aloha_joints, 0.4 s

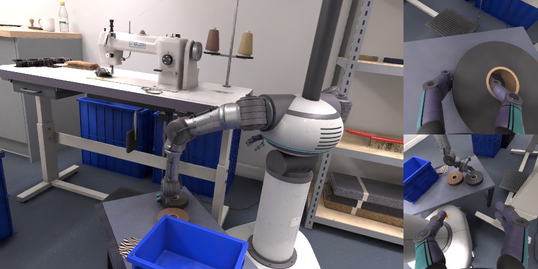R joints 95 51 52 129 -108 -9 94, 252 -35 249, 9 79 -60, 98 -19 -10, 67, tips 0 -40 96, 8 39 97, -8 39 97. L joints 66 35 13 70 129 -43 -89, 322 314 16, 66 -15 -74, -22 -97 -1, 34, tips 0 25 96, 8 -21 97, -8 -21 97. Torso joints 16. Camera -613 676 673, 83 -45 -34, -44 -89 9
[1.155, 0.618, 0.223, 1.229, 2.245, -0.753, -1.547, 0.41, 0.000, 0.025, 0.096, 0.008, -0.021, 0.097, -0.008, -0.021, 0.097, 1.650, 0.887, 0.909, 2.256, -1.892, -0.160, 1.648, 0.80, 0.000, -0.040, 0.096, 0.008, 0.039, 0.097, -0.008, 0.039, 0.097, 0.016]

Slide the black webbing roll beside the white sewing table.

[1.179, 0.570, 0.187, 1.397, 2.217, -0.846, -1.726, 0.23, 0.000, 0.016, 0.095, 0.008, -0.010, 0.095, -0.008, -0.010, 0.095, 1.074, 0.690, 1.252, 2.044, -2.391, -0.351, 1.821, 0.80, 0.000, -0.040, 0.096, 0.008, 0.038, 0.096, -0.008, 0.038, 0.096, 0.015]
